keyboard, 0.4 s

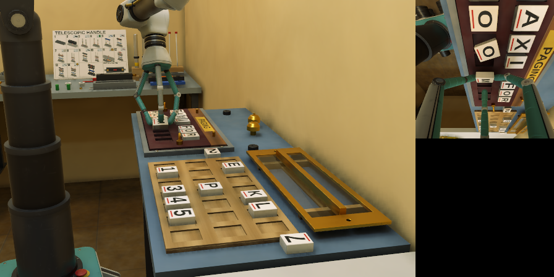R -131 318 1220, 8 91 -40, 94 -20 -28, 41, tips 0 -29 199, 25 15 200, -19 11 198. Base. Camera 360, 0 29 96, 100 0 0

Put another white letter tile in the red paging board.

> a1 f5 w4 x15
